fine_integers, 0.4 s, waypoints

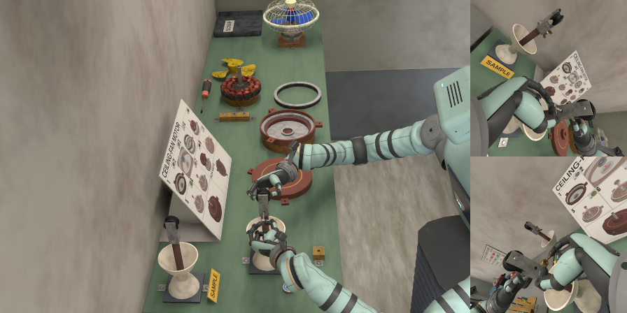R 639 -107 194, 19 98 5, 95 -17 -25, 16, tips 14 20 90, 14 59 91, 5 38 52. L 653 -18 192, -18 -97 13, -84 23 50, 3, tips 16 -27 90, 17 -48 92, 5 -38 53. Base. Camera 745 1084 1224, -3 -80 -60, -99 9 -8
63900,-10652,19379,-13881,-8759,-11847,1630,1366,1971,9045,1395,5929,9146,498,3793,5246,65329,-1816,19190,12032,-8514,7025,271,1560,-2728,9040,1698,-4766,9237,504,-3751,5261,0,0,0

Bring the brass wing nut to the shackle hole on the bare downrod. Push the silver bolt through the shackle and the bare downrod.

63883,-10646,19396,-13874,-8770,-11857,134,1438,2810,8843,1508,5124,8889,497,3796,5238,65152,-2855,19172,11970,-8508,7001,0,1707,-3492,8677,1740,-3979,8723,504,-3754,5252,-3,1,0
